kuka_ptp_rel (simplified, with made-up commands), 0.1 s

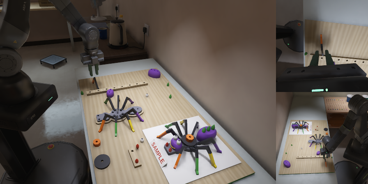R joints -55 36 111 5 33 99, 316 270 905, -3 4 -100, 74 67 0, 21. Torso joints 503. Base. Camera 708 -548 1399, -14 81 -57, 98 19 2

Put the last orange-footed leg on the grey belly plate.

PTP_REL {A1 -0.04, A2 0.41, A3 0.05, A4 0.04, A5 -0.43, A6 0.23}
